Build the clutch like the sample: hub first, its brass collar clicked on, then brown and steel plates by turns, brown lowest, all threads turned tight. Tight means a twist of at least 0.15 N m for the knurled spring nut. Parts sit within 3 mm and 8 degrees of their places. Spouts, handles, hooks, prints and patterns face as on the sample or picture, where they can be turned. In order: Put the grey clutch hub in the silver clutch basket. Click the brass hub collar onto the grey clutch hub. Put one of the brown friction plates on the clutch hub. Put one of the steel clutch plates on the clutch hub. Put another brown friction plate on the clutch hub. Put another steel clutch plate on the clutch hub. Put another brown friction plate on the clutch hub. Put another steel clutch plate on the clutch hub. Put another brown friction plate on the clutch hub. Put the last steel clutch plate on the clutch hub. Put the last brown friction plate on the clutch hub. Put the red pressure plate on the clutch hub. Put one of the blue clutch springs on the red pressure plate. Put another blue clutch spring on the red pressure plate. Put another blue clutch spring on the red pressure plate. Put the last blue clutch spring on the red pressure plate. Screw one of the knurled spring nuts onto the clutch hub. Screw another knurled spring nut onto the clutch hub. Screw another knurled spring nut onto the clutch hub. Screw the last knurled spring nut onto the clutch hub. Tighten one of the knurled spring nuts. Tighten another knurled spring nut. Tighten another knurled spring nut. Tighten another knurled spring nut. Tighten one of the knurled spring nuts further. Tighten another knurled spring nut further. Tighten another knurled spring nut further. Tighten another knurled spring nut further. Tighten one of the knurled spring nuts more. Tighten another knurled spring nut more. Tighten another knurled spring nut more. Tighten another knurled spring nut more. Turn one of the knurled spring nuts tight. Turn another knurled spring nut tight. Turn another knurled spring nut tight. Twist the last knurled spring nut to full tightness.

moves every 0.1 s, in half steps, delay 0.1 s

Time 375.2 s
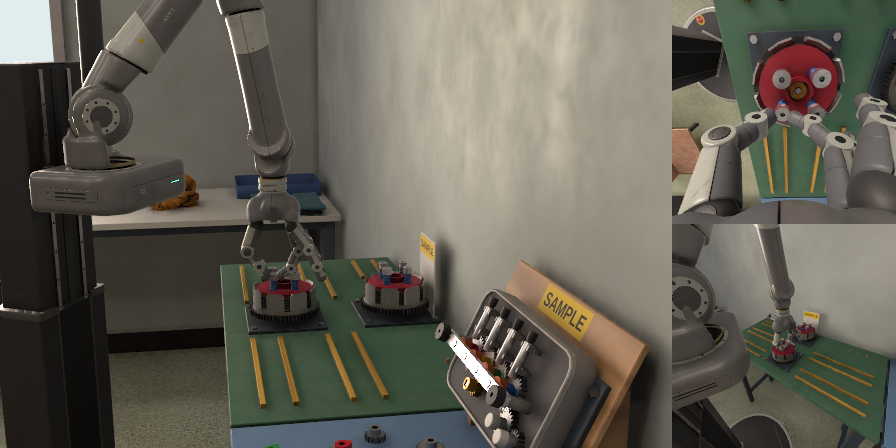C513 R466618663500600500600500497013t500478676i530598675m500515677r470598676e438454665

R505498514502612498500
R507500513502612498500i500498500r500499500e490506545
R509500513500612498500e486508553
R509498513500612498500i500499500r500498500e486510551
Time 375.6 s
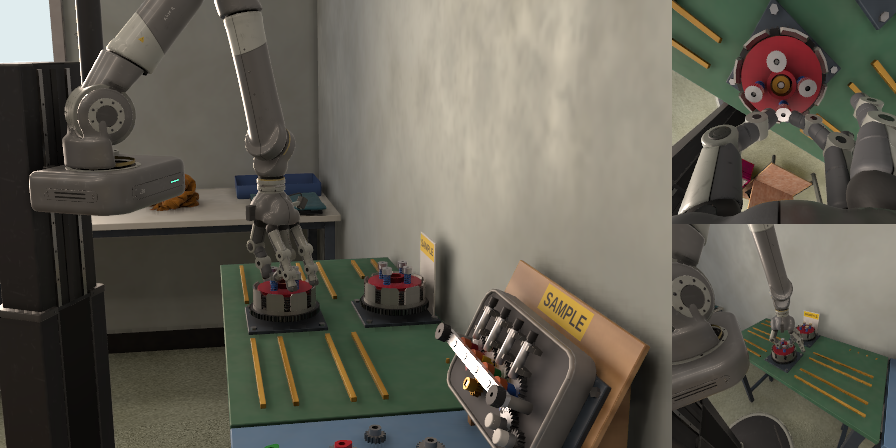C513 R465618663499600500562500422013t500479675i530595676m500516677r470596676e436455673

R511498509502612498500
R513500507502612498500
R512498505500612498500
R512498503500612498500
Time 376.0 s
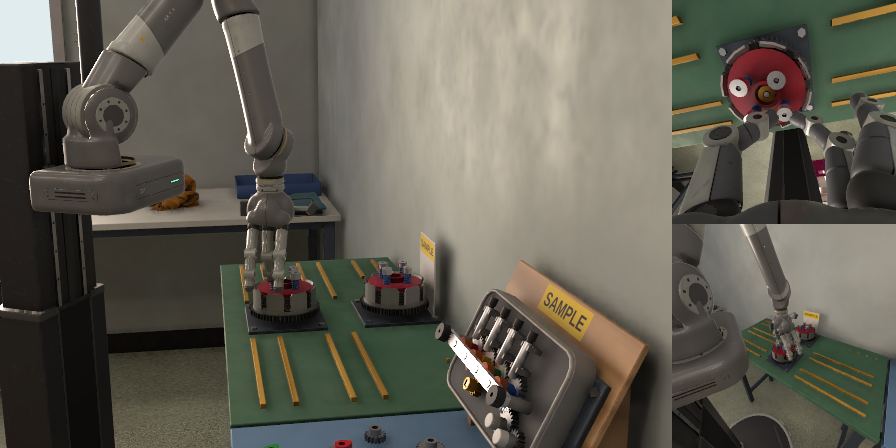C513 R464618664500600500480500402013t500481675i530595676m500517677r470594676e433457684

R512500501500612498500
R512498499500612500500
R510498499500612500500
R508500497500610498500
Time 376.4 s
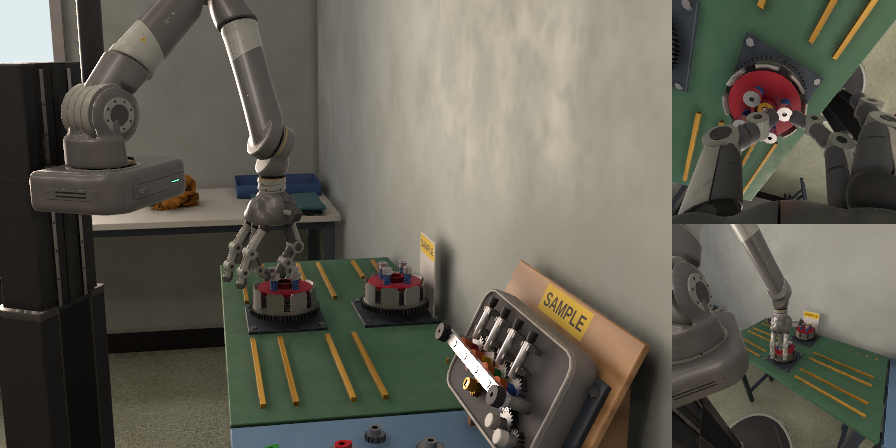C513 R465618665499600500412499453013t500481675i530595676m500517677r470594676e430462696

R506498496500608498500
R504498496500606500500
R502500496500602500500
R500498496498592500500
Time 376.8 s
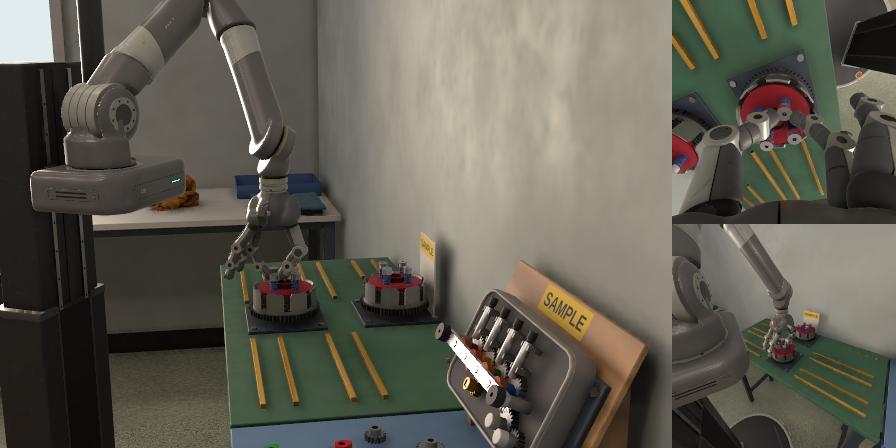C513 R466618665500600501406500533013t500481675i530595676m500517677r470594676e427468706

R498498496498576500500
R496498498500548500500
R496498498500518500500
hold
